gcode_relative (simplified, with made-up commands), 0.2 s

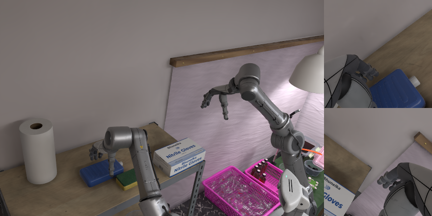R 485 66 256, 0 0 -100, 100 0 0, 104, tips 9 -10 133, 25 112 135, 7 113 135, -11 113 131. L 627 514 52, 0 0 -100, -100 -1 0, 104, tips 9 10 133, 25 -112 135, 6 -113 135, -11 -113 131. Camera -140 947 805, 65 -60 -47, -63 -77 11

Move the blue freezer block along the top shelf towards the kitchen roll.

T2 G91 G1 X0.4 Y0.1 Z-14.8
